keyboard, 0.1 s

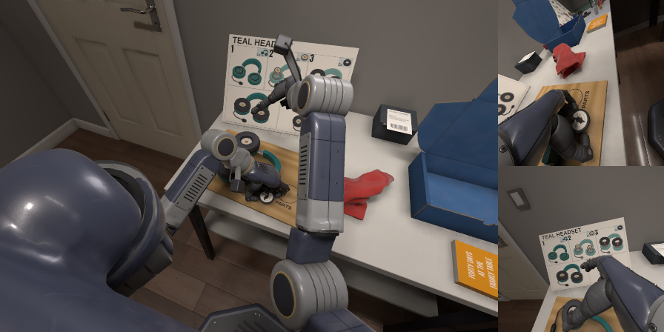R 49 339 497, -61 67 43, 57 -1 82, 96, tips 15 -12 123, 23 104 125, 6 106 126, -10 40 66, -21 40 59. L 50 575 342, 2 99 -13, -99 0 -16, 31, tips 16 -15 107, 16 -79 108, 6 -44 74, -10 -40 66, -22 -39 60. Base. Camera 1341, 0 78 63, 100 0 0

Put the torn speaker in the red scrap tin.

L> x13
